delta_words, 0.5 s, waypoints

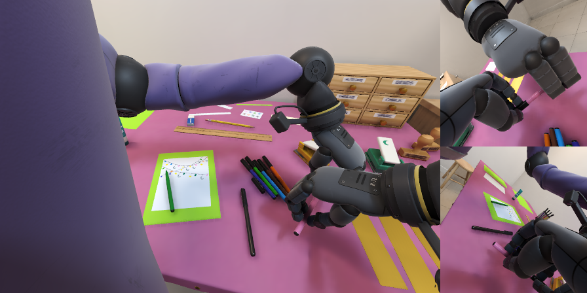R 138 264 167, -12 98 17, -73 -20 65, 3, tips 17 29 105, 26 47 106, 7 47 107. L 189 260 222, -4 100 5, -75 -6 66, 4, tips 17 -31 105, 26 -50 106, 7 -50 106. Camera 1068, 0 60 80, 100 0 0

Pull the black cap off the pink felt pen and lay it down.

R right 0 close 3t502519493i500486492m500494497 L right 0 open 8t500504500i500496500m500496500
